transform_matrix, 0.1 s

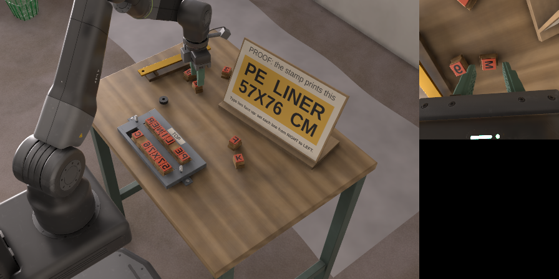R 595 188 54, 0 0 -100, -25 -97 0, 44. Base. Camera -72 -790 1114, 39 53 -75, 81 -59 0
matrix: 0.967 -0.255 -0.001 0.595 -0.254 -0.967 0.001 0.188 -0.001 -0.001 -1.000 0.054; gripper: 0.044
base: 0.000 0.000 0.000

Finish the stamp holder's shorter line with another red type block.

matrix: 0.967 -0.254 -0.001 0.595 -0.254 -0.967 0.001 0.189 -0.001 -0.001 -1.000 0.053
